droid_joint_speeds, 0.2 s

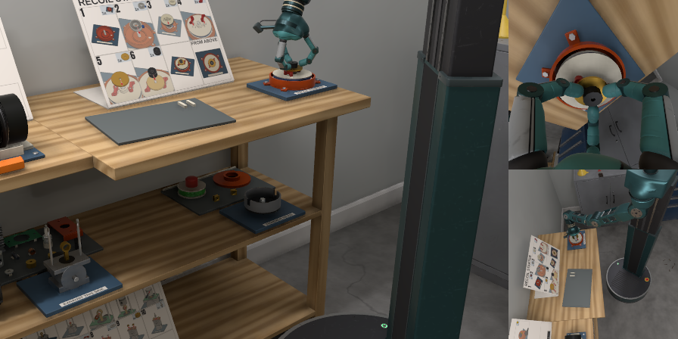R joints 81 46 40 22 -106 49, 178 -502 64, -11 -14 -98, -61 -78 18, 32, tips 0 -25 136, 21 12 136, -21 12 136. Torso joints 782. Base. Camera 351 1373 555, -3 -92 -40, -100 3 2

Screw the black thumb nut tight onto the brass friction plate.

[-0.11, 0.24, -0.49, -0.95, -0.27, -2.15, 0.78, 0.000, 0.000, 0.000, 0.000, 0.000, 0.000, 0.000, 0.000, 0.000, 0.000, 0.000, 0.000, 0.00]
